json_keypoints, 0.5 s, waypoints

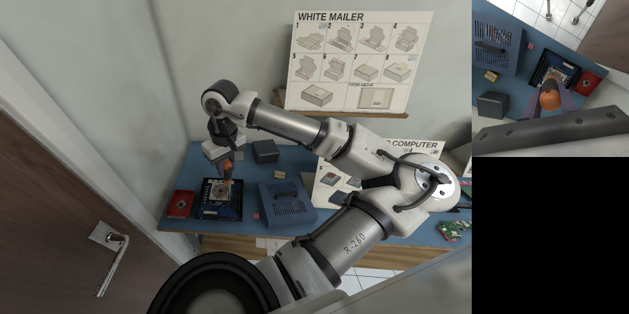R 559 -85 249, 0 -1 -100, -35 94 -1, 31. Base. Head -16 45. Camera 248 -23 619, 68 -20 -71, -28 -96 0
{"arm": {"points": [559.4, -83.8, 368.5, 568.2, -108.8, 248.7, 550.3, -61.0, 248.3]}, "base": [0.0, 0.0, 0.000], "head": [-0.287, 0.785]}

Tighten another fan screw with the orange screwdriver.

{"arm": {"points": [559.9, -82.2, 361.4, 567.0, -102.7, 241.6, 552.5, -63.9, 241.3]}, "head": [-0.285, 0.785]}
